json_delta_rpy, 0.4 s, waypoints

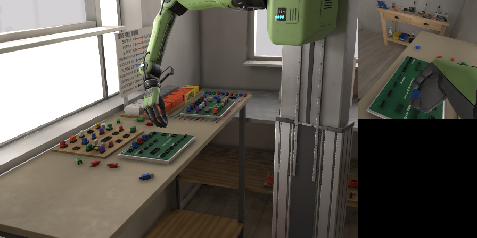R 277 -411 77, -17 36 -92, 94 33 -4, 14, tips 15 31 124, 24 59 125, 6 61 125, -10 43 56. Base. Camera 1311 617 545, -70 -65 -30, -67 74 -4

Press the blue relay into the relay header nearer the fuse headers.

{"arm": {"position": {"x": -29.6, "y": 20.9, "z": -24.1}, "rotation": {"roll": -6.0, "pitch": -3.6, "yaw": 3.7}, "grip": 0.00, "thumb": {"thumb_x": 1.8, "thumb_y": 15.4, "thumb_z": -4.7}, "index": {"index_x": -1.6, "index_y": -8.6, "index_z": -3.0}, "middle": {"middle_x": 0.4, "middle_y": -6.5, "middle_z": -2.4}, "ring": {"ring_x": 0.0, "ring_y": -0.8, "ring_z": 0.5}}}
